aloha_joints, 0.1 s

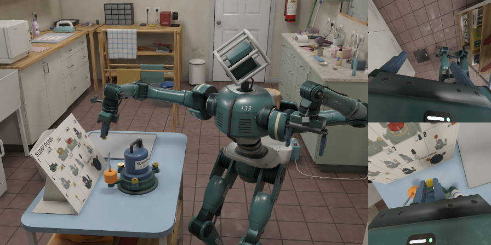R joints 107 53 -89 77 -99 107 -93, 533 -411 225, 10 -25 -96, -91 -40 1, 19. L joints 168 70 -135 102 119 -115 29, 331 402 318, 0 0 -100, 0 -100 0, 110. Torso joints 323. Base. Camera 1560 784 924, -74 -55 -39, -59 80 0
[2.934, 1.223, -2.359, 1.785, 2.072, -2.008, 0.502, 1.00, 1.870, 0.919, -1.557, 1.343, -1.734, 1.866, -1.627, 0.17, 0.323, 0.000, 0.000, 0.000]

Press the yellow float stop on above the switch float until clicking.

[2.934, 1.222, -2.358, 1.784, 2.073, -2.008, 0.501, 1.00, 1.883, 0.767, -1.561, 1.222, -1.728, 1.867, -1.609, 0.00, 0.322, 0.000, 0.000, 0.000]
